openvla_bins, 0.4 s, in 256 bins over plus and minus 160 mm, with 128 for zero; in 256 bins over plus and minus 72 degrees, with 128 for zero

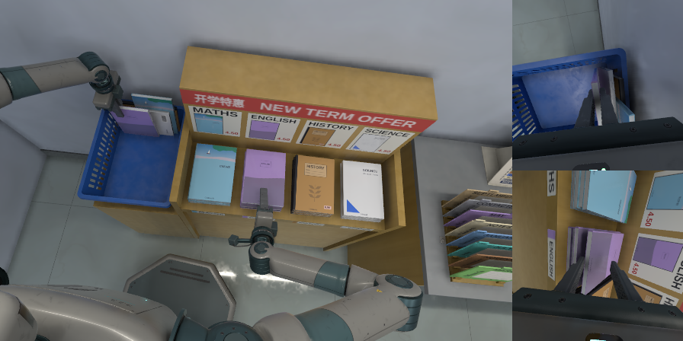R 21 98 1083, 2 -54 84, 12 -83 -54, 58. L -501 -217 1171, -9 33 94, 10 -94 33, 12. Base. Camera 1248, 9 -34 -94

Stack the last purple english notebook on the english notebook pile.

116 145 117 136 126 125 69 130 127 104 128 128 128 3 128 128 128
